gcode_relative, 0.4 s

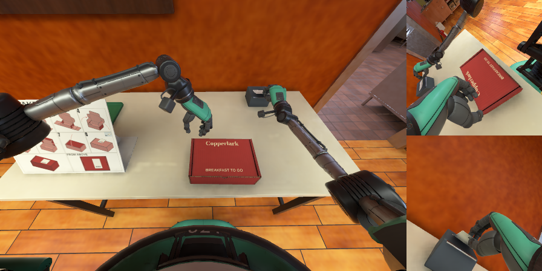R 730 -333 919, 81 0 -58, 58 2 81, 0, tips 15 41 124, 23 53 125, 6 52 125, -9 41 57, -21 40 52. L 417 30 980, 0 23 -97, 3 97 23, 30, tips 15 -24 125, 21 -69 125, 4 -69 125, -13 -70 122, -27 -72 109. Base. Head 0 48. Camera 107 0 1350, 62 0 -79, 0 -100 0

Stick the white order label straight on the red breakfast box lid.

T1 G91 G1 X-8.4 Y1.4 Z54.3 A0.0 B-0.4 C0.1 S0.0
T1 M100 (middle) 0.3 0.4 1.0
T1 M100 (ring) -0.9 0.7 -0.3
T1 M100 (little) -0.6 1.7 -1.5
T2 G91 G1 X0.0 Y0.0 Z0.0 A0.0 B0.0 C0.0 S30.0
